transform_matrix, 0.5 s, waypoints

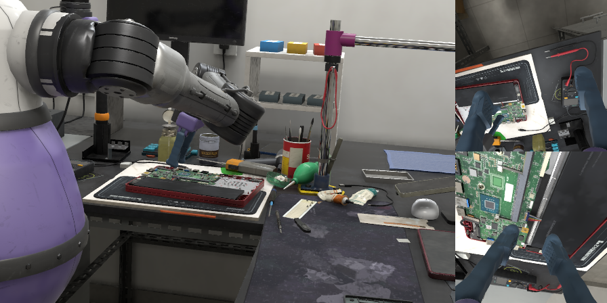R 640 -198 831, 4 32 -95, -99 11 0, 31. L 445 -18 1041, 0 0 -100, 0 100 0, 100. Camera -912 -590 1220, 96 17 -22, 18 -98 6
right matrix: -0.103 -0.994 0.037 0.640 -0.940 0.109 0.325 -0.198 -0.327 -0.002 -0.945 0.831; gripper: 0.031
left matrix: -1.000 -0.001 0.000 0.445 -0.001 1.000 -0.001 -0.018 0.000 -0.001 -1.000 1.041; gripper: 0.100

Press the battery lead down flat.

right matrix: -0.106 -0.994 0.033 0.605 -0.941 0.111 0.320 -0.240 -0.321 0.003 -0.947 0.893; gripper: 0.099
left matrix: -1.000 -0.001 0.000 0.445 -0.001 1.000 0.000 -0.018 0.000 0.000 -1.000 1.041
